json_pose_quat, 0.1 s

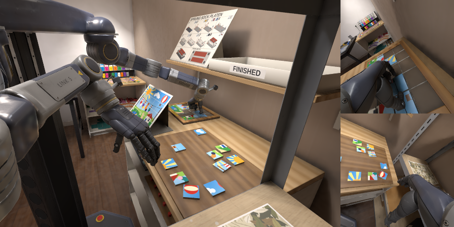R 343 -80 174, 0 0 -100, 100 0 0, 96, tips 15 -12 123, 21 106 124, 4 106 125, -13 107 122, -28 104 102. L 436 649 18, 14 11 -98, 62 -78 0, 32, tips 15 -13 111, 16 -76 108, 6 -44 64, -10 -41 57, -22 -41 52. Base. Camera 535 -444 458, -23 89 -39, 97 26 1
{"right": {"position": [0.343, -0.080, 0.174], "rotation": [0.001, -0.707, -0.707, 0.001], "gripper": 0.096, "thumb": [0.015, -0.012, 0.123], "index": [0.021, 0.106, 0.124], "middle": [0.004, 0.106, 0.125], "ring": [-0.013, 0.107, 0.122], "little": [-0.028, 0.104, 0.102]}, "left": {"position": [0.436, 0.649, 0.018], "rotation": [0.027, -0.940, -0.329, -0.083], "gripper": 0.032, "thumb": [0.015, -0.013, 0.111], "index": [0.016, -0.076, 0.108], "middle": [0.006, -0.044, 0.064], "ring": [-0.010, -0.041, 0.057], "little": [-0.022, -0.041, 0.052]}, "base": [0.000, 0.000, 0.000]}

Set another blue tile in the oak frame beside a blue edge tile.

{"right": {"rotation": [0.001, -0.707, -0.707, 0.000]}, "left": {"position": [0.437, 0.648, 0.024], "rotation": [0.028, -0.940, -0.329, -0.082], "gripper": 0.037, "thumb": [0.014, -0.010, 0.116], "index": [0.016, -0.079, 0.109], "middle": [0.006, -0.045, 0.064], "ring": [-0.010, -0.042, 0.057], "little": [-0.021, -0.041, 0.052]}}
